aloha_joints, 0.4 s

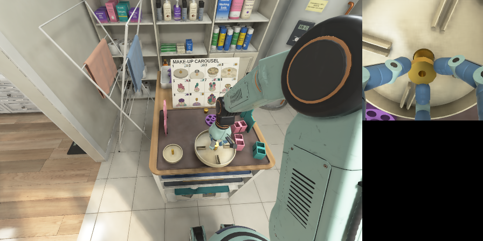R joints -2 20 120 -1 33 -78, 402 17 927, 0 0 -100, 16 99 0, 28, tips 0 -23 145, 19 12 145, -18 11 145. Torso joints 286. Base. Camera 49 206 1533, 64 -4 -76, -6 -100 0
[-0.040, 0.351, 2.090, -0.010, 0.575, -1.365, 0.20, 0.000, -0.023, 0.145, 0.019, 0.012, 0.145, -0.018, 0.011, 0.145, 0.286, 0.000, 0.000, 0.000]

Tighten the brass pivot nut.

[-0.043, 0.353, 2.099, -0.008, 0.566, -1.364, 0.09, 0.000, -0.020, 0.144, 0.013, 0.009, 0.143, -0.013, 0.008, 0.143, 0.286, 0.000, 0.000, 0.000]
